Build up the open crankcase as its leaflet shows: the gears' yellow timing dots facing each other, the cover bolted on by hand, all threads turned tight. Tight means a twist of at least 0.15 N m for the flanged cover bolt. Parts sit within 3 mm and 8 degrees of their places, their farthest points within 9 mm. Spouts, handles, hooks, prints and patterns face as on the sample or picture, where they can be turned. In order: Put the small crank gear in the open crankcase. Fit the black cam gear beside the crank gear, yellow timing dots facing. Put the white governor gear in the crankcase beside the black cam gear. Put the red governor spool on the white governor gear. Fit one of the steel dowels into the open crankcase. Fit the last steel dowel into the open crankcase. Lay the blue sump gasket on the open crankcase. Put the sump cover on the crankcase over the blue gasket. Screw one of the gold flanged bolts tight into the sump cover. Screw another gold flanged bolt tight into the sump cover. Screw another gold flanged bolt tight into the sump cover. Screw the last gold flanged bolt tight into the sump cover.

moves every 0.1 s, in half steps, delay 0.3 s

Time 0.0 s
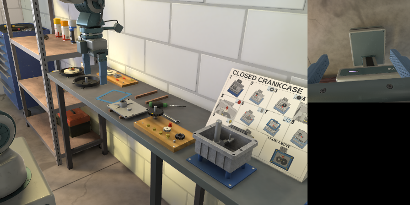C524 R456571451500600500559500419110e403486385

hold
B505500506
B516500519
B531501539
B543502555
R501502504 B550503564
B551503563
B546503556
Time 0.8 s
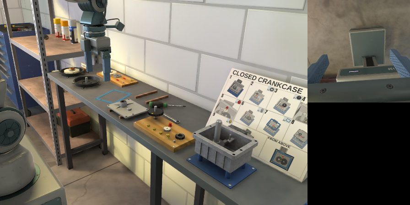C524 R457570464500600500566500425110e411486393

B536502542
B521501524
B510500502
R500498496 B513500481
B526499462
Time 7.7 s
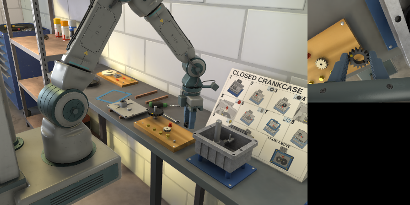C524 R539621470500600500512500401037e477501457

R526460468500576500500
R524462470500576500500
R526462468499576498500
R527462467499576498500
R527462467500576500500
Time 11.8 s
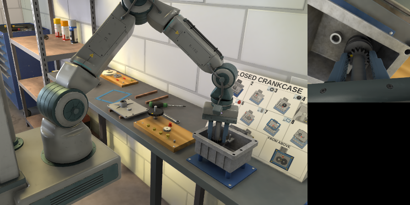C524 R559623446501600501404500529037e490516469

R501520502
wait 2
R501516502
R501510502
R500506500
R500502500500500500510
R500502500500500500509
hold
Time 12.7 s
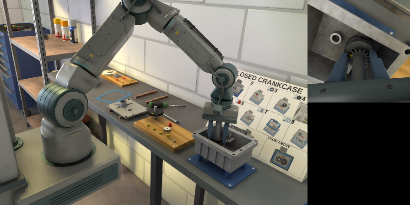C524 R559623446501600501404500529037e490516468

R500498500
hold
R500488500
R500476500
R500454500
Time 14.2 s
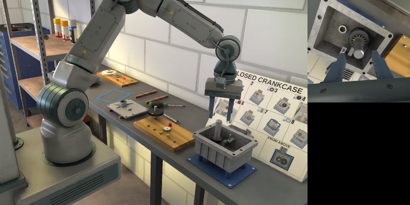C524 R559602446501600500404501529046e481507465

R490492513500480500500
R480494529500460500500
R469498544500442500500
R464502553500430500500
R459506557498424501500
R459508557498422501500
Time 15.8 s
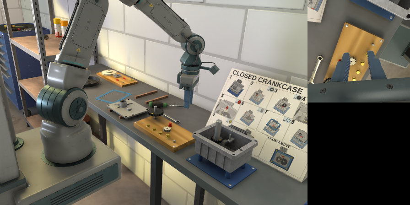C524 R534606481500600500477500403031e465497459

R461516556500422500500
R459516557500422500500
R460516559500422500500
R460518559500422500500
R461520556500422500500
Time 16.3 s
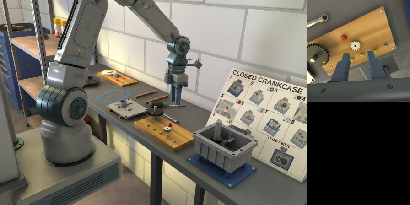C524 R523610496500600500547500412031e463498460

R461520556501422502500
R461522556501424502500
R465524552500428500500e503514526
R467524545500436500500
R477520532500452500500
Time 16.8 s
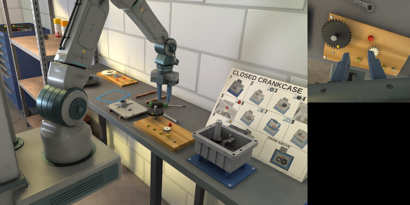C524 R513615511500600500594500465031e465500465

R489514515500470500500
R497508505500486500500
hold
R500500500
hold
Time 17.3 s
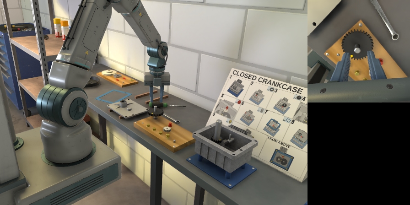C524 R506620520500600500600500509031e466503469

hold
R499508498
R499516498501500502500
R499524498
R499528498
R497528500
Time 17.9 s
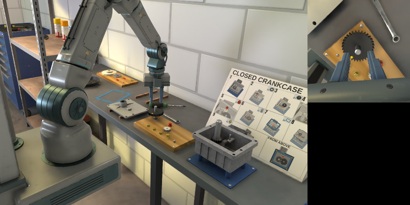C524 R506622520500600500600500510031e466503469

R498526501
R500522500
R500518500
R500510500
hold
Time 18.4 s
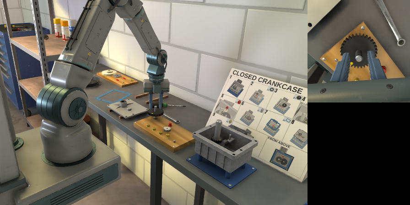C524 R506629520500600500600500510031e469506472

hold
hold
R500500500500500500469
hold
hold
hold
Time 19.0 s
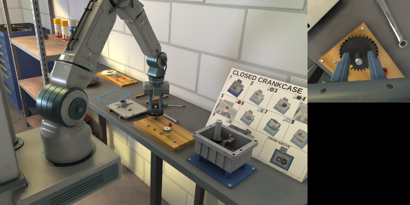C524 R506630520500600500600500510025e469507473

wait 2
R502486499
R502472499500502500500
R505456493500506500500
R513446484500514500500
R527440464500526500500
R538438445500538500500
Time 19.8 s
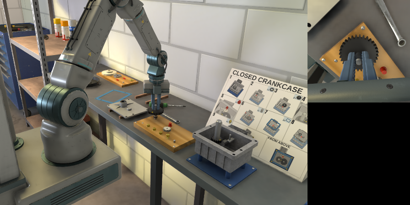C524 R506627520500600500600500509012e468504470

R548438432500544500500
R551438427500546500500
R554440424500548500500
R555444423500548500500
R555446423500548500500
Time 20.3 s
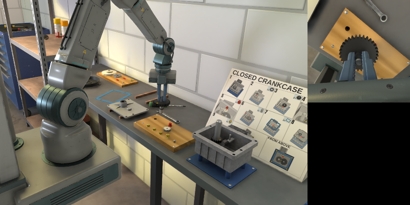C524 R515611507500600501598500479012e464497458

R555446423498548501500
R557448422497548500500
R559452420499548498500
R559456417500548500500
R560458416500548500500
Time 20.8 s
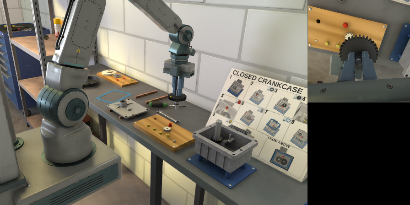C524 R530596487500600501579501439012e464493448

R560462416500546500500e517504496
R560468416500546500500
R562474415500548500500
R565482412500548500500
R562498412499548498500
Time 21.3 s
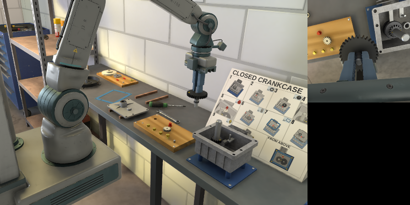C524 R546585465500600501546501411012e467493445

R560516416497548500500
R554542427498546501500
R542566441500544500500
R526582463500540497500
R510584484499534498500
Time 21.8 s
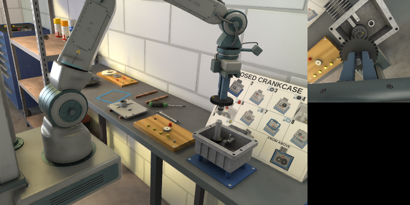C524 R562585442500600500503500400012e481499446

R502580496500520500500
R500572500
R499554498
R500534500
R498516501
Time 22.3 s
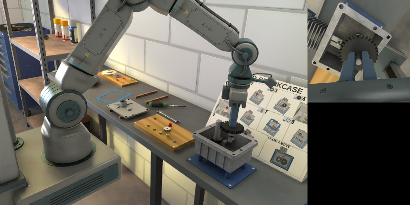C524 R567606435500600500475500403012e491507448

R498506501
hold
R500498500
hold
R500502500
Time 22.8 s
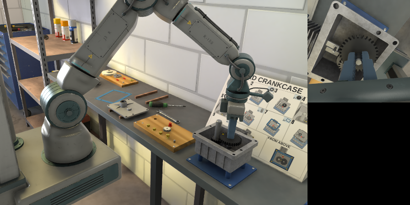C524 R567613435500600500475500403012e493508449

R501506502
R503510500
R503510500
R500508500499500498500
R500508500
R498510501
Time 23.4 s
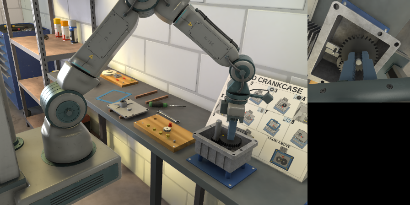C524 R568615436500600500475500403012e494509449

R500510500
R500510500
R500510500
R500510500
R500510500
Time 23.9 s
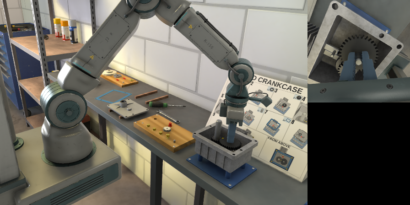C524 R568617436501600500475500403012e495510450

R500510500
R500508500
hold
R500504500
hold
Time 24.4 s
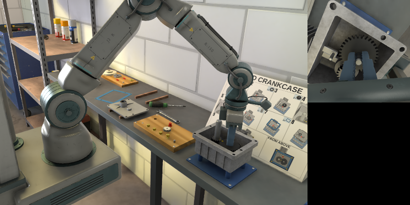C524 R568620436500600500475500403012e496511450

hold
R500502500
R500500500500500500513
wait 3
R500498500
R500488500
R500474500
R500452500
